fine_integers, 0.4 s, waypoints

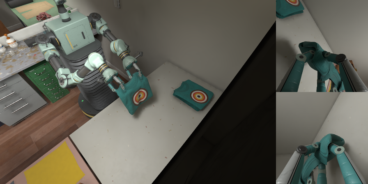R 747 -75 267, 86 7 -50, -50 1 -87, 3, tips 0 -12 148, 8 4 148, -7 4 148. L 750 58 270, 86 -7 -50, 50 -1 86, 5, tips 0 7 146, 9 -8 145, -8 -10 145. Base. Camera 1203 -344 901, -48 39 -78, 69 72 -6
74738,-7527,26684,-15913,15435,-8481,305,0,-1154,14812,780,447,14810,-696,406,14841,74966,5801,26954,16044,15364,8546,513,0,724,14638,860,-772,14453,-836,-983,14488,0,0,0

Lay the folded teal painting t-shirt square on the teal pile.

74689,-7505,26792,-15902,15418,-8482,4865,0,2306,12337,-3038,-1805,10884,3326,-1950,10704,74920,5797,27059,16035,15352,8548,3409,0,-2305,12384,-2268,1296,11522,2270,1284,11555,131,2,18
